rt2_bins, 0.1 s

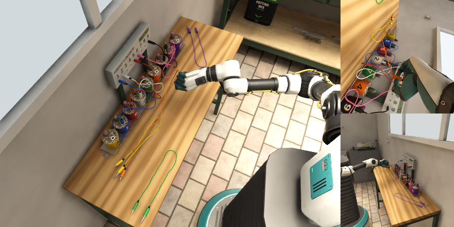R 510 -414 183, 80 -44 -40, 48 88 0, 2, tips 18 34 106, 19 56 108, 6 46 62, -11 43 55, -22 42 51. Base. Camera 380 261 1064, 12 -49 -86, -97 -22 -1

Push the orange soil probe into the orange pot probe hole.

0 128 128 128 128 128 128 255 128 128 128 128 128 128 128 128 128 128 128 128 128 128 128 125 121 123
